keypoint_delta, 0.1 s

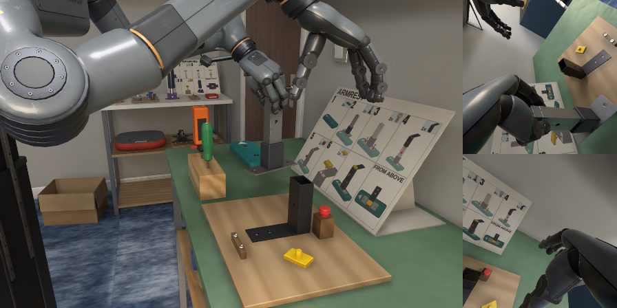R 161 78 539, 0 100 0, 100 0 4, 96, tips 17 -13 122, 29 106 124, 6 107 125, -18 107 121. L 100 152 824, 35 91 23, -56 1 83, 17, tips 17 -30 123, 25 -64 125, 6 -64 125, -13 -42 57. Camera 400, 0 32 95, 100 1 0

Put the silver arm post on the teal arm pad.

R500500500 L502484533495500501484501531t505464483i498521492m500519491r500501500
